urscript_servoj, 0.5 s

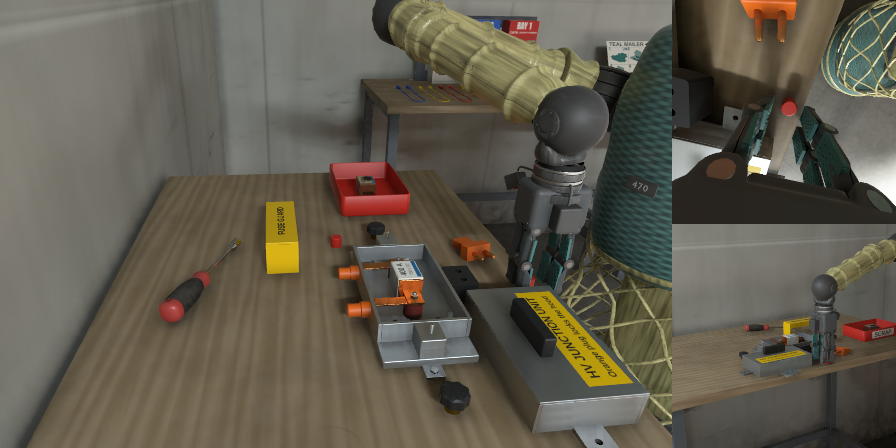R joints 111 20 77 114 -74 -77 19, 580 107 32, 0 1 -100, -95 32 0, 37. Torso joints 493. Base. Camera 1116 522 409, -40 -80 -44, -90 44 2
servoj([1.9339, 0.3459, 1.3375, 1.9821, -1.2938, -1.3386, 0.3242])
rq_move(170)
set_torso([0.493])
set_base([0.000, 0.000, 0.0000])

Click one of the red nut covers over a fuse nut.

servoj([1.9257, 0.3412, 1.3231, 1.9837, -1.3082, -1.3243, 0.3282])
rq_move(234)
